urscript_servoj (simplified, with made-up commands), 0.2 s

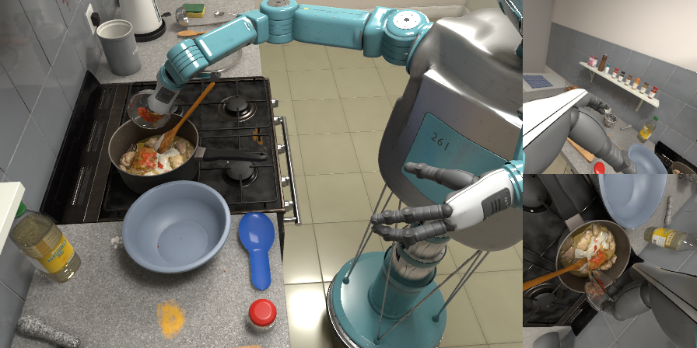R joints 78 68 -70 80 45 -84 -36, 477 -630 256, -21 -86 -47, 75 17 -64, 0, tips 15 41 124, 21 51 125, 4 53 125. L joints 75 36 -41 134 -131 84 -60, 435 39 476, 26 -86 -44, -96 -29 -2, 96, tips 15 12 123, 21 -106 124, 4 -106 125. Torso joints 437. Camera 802 185 941, -40 -49 -77, -77 64 -1
right: servoj([1.3579, 1.1910, -1.2194, 1.3968, 0.7796, -1.4705, -0.6244])
right: rq_move(255)
right: set_thumb([0.015, 0.041, 0.124])
right: set_index([0.021, 0.051, 0.125])
right: set_middle([0.004, 0.053, 0.125])
left: servoj([1.3128, 0.6226, -0.7147, 2.3442, -2.2889, 1.4648, -1.0531])
left: rq_move(0)
left: set_thumb([0.015, 0.012, 0.123])
left: set_index([0.021, -0.106, 0.124])
left: set_middle([0.004, -0.106, 0.125])
set_torso([0.437])

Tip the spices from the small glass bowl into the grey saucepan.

right: servoj([1.3652, 1.0904, -1.2820, 1.3623, 0.6491, -1.5658, -0.6384])
right: set_thumb([0.020, 0.077, 0.104])
right: set_index([0.018, 0.027, 0.112])
right: set_middle([0.005, 0.040, 0.118])
left: servoj([1.3123, 0.6238, -0.7137, 2.3448, -2.2879, 1.4642, -1.0532])
